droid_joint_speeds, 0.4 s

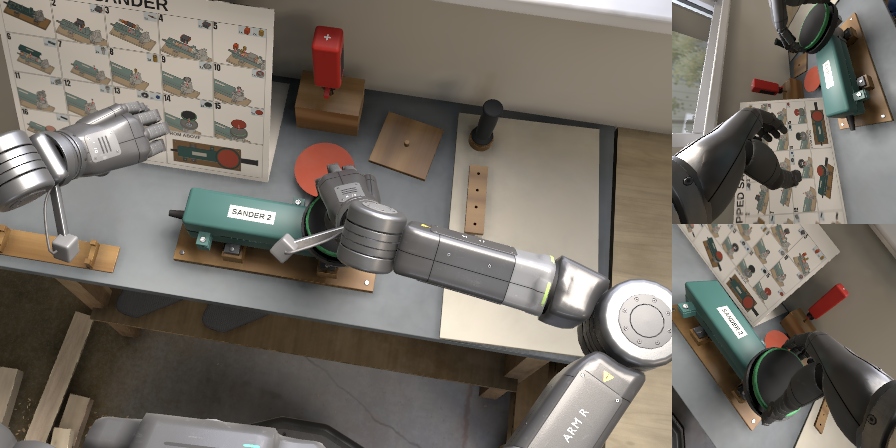R joints 97 34 -90 116 60 -73 65, 462 -35 136, -1 0 -100, 92 39 -1, 96, tips 14 -13 123, 25 99 125, 5 102 125, -13 99 121, -28 93 107. L joints 136 67 -122 120 85 -46 -14, 485 259 222, 44 25 -86, -49 87 0, 63, tips 15 -8 124, 21 -86 126, 4 -86 126, -12 -86 121, -28 -88 109. Torso joints 257. Base. Camera 72 -94 1143, 36 5 -93, 16 -99 0

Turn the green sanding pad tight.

[0.00, -0.01, 0.00, 0.00, 0.00, -0.01, 0.00, 0.00, -0.005, -0.025, -0.011, 0.001, 0.018, -0.002, 0.001, 0.019, -0.003, 0.000, 0.017, 0.000, 0.000, 0.013, -0.005, 0.00, 0.01, 0.00, 0.00, 0.00, 0.00, -0.01, 0.34, 0.000, 0.000, 0.000, 0.000, 0.000, 0.000, 0.000, 0.000, 0.000, 0.000, 0.000, 0.000, 0.000, 0.000, 0.000, 0.000, 0.000, 0.000, 0.000]
